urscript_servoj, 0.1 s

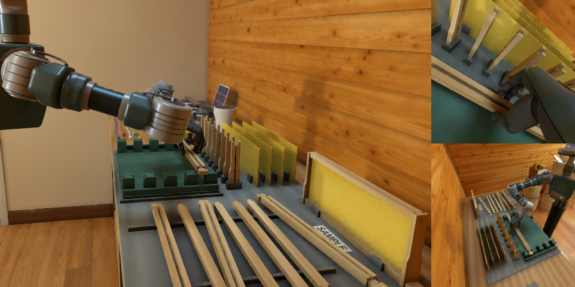R joints 72 33 -81 109 39 -91 89, 552 -34 944, 0 4 -100, 97 -26 -1, 21, tips 15 28 124, 24 64 125, 6 64 125, -10 43 56, -22 41 51. Torso joints 716. Base. Camera -44 -1230 1323, 49 84 -25, 87 -50 3
servoj([1.2480, 0.5698, -1.4174, 1.9060, 0.6731, -1.5882, 1.5528])
rq_move(200)
set_thumb([0.015, 0.028, 0.124])
set_index([0.024, 0.064, 0.125])
set_middle([0.006, 0.064, 0.125])
set_ring([-0.010, 0.043, 0.056])
set_little([-0.022, 0.041, 0.051])
set_torso([0.716])
set_base([0.000, 0.000, 0.0000])

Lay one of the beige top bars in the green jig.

servoj([1.2385, 0.5683, -1.4222, 1.9008, 0.6618, -1.5805, 1.5556])
rq_move(239)
set_thumb([0.017, 0.047, 0.118])
set_index([0.023, 0.054, 0.122])
set_middle([0.006, 0.056, 0.121])
set_ring([-0.011, 0.042, 0.056])
set_little([-0.021, 0.041, 0.051])
